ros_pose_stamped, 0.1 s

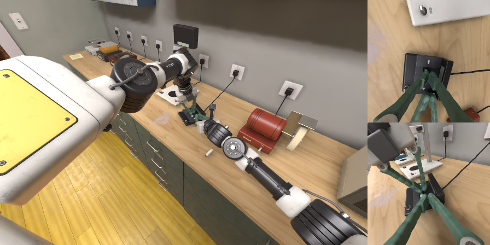R 781 134 42, 77 50 -40, 54 -84 0, 0. L 818 184 42, 20 -18 -96, 65 -71 26, 0. Camera 195 25 565, 69 23 -69, 31 -95 0
right_pose: {position: {x: 0.7808, y: 0.1341, z: 0.0420}, orientation: {x: -0.803, y: -0.236, z: -0.525, w: 0.157}}
right_gripper: {position: 0.0000}
left_pose: {position: {x: 0.8182, y: 0.1838, z: 0.0424}, orientation: {x: 0.923, y: 0.362, z: 0.059, w: 0.119}}
left_gripper: {position: 0.0000}

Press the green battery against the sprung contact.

right_pose: {position: {x: 0.7821, y: 0.1345, z: 0.0381}, orientation: {x: -0.804, y: -0.237, z: -0.522, w: 0.157}}
left_pose: {position: {x: 0.8179, y: 0.1847, z: 0.0414}, orientation: {x: 0.923, y: 0.362, z: 0.058, w: 0.117}}
left_gripper: {position: 0.0003}
